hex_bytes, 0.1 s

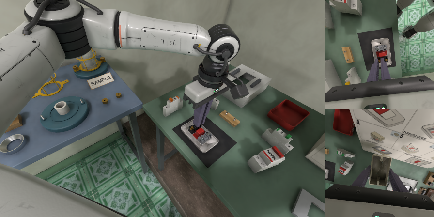R 473 302 88, 0 100 0, 69 0 -73, 65. L 119 405 308, 0 100 0, -82 0 -57, 9. Base. Head 21 48. Camera 456, 0 74 67, 100 0 0

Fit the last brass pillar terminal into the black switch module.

800800800800800800879801802817800800800FFF800800800800800
